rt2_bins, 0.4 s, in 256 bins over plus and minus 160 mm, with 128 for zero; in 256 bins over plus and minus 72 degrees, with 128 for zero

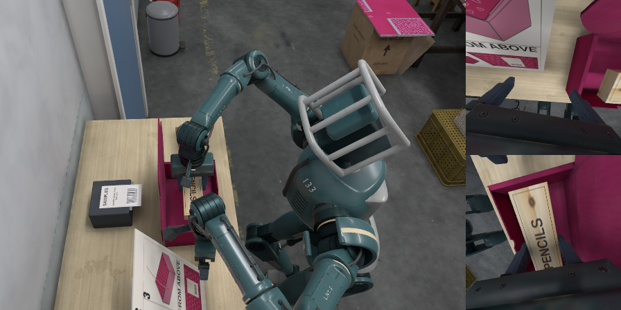R 437 32 122, 0 1 -100, 99 14 0, 54. L 386 229 111, 0 0 -100, 0 -100 0, 110. Base. Camera 376 657 1014, -5 -64 -76, -100 -2 7

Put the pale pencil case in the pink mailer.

0 128 128 81 128 128 128 153 128 128 128 128 128 128 0 128 128 128
